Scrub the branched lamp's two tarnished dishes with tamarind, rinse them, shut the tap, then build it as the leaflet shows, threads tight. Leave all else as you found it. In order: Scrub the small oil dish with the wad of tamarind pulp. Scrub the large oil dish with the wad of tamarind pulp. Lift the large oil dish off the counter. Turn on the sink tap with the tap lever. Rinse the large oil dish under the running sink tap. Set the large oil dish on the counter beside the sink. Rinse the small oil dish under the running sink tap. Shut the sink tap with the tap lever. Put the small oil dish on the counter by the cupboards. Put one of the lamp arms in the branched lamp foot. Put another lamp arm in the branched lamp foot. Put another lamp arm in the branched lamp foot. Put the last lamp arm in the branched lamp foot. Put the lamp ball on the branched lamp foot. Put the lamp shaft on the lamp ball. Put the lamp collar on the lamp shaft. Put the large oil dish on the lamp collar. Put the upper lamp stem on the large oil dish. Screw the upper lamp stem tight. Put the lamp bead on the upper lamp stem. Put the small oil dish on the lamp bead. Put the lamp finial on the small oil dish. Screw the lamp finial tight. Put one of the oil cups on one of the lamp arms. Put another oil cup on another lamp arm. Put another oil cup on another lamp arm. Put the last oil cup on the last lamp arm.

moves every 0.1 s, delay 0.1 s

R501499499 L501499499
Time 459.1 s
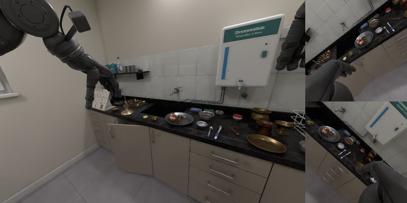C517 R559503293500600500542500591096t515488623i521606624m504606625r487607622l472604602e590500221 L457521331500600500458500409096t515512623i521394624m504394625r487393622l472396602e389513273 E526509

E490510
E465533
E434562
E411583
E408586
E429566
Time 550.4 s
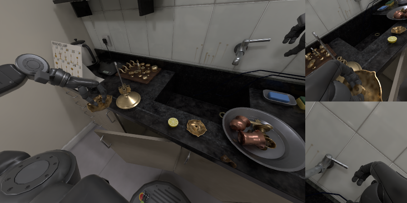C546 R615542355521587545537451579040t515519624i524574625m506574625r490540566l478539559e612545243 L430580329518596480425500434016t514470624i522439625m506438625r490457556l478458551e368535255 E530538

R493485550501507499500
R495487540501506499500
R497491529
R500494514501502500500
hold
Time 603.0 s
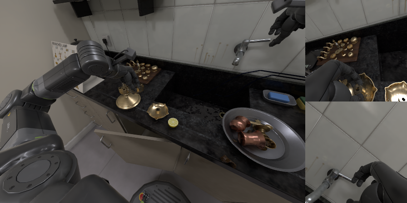C546 R603536356521586546537450578035t515522625i524571625m506572625r490541566l479539560e608542247 L464575346526597500501500400015t514469624i525440625m507437625r490457556l478458551e380555299 E530538

L443498503501483500500
L443501505501482500500
L445505510501482500500e484474453
L447509516500482499500e490483464
L452513523500484499500e495491479
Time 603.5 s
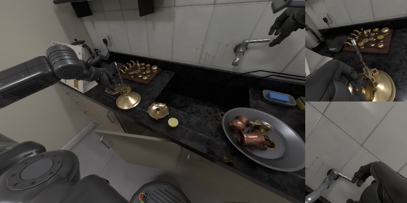C546 R604536356521586546537450578035t515522625i524571625m506572625r490541566l479539560e608542248 L437577350525596508530500405015t514469624i525440625m507437625r490457556l478458551e370540274 E530538

L455516528500484500500
L460519532501485500500
L464522535501485500500
L468523538500486500500
L469523539500486501500
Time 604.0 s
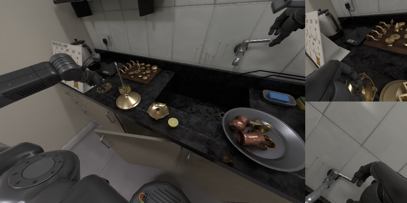C546 R604536356521586546537450578035t515522625i524571625m506572625r490541566l479539560e608542248 L417587367523596514553500415015t514469624i525440625m507437625r490457556l478458551e370540275 E530538

L469523540500487501500
L470524538501487500500
R500498498 L474522534501488500500
L479521527501490500500
L487518518501494500500
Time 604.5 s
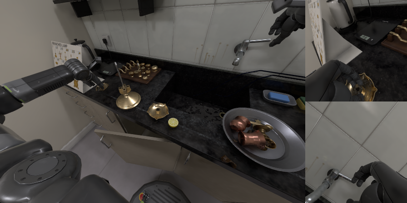C546 R604536356521586546537450578035t515522625i524571625m506572625r490541566l479539560e608542247 L403599384520596519569500428015t514469624i525440625m507437625r490457556l478458551e374547286 E530538

L493518509500497500500
L498515502
L501515500t503480494i497510497m499510496
L501509499501499500500t501493498i499503499m499504499
L501503499t500501500i500499500m500499500
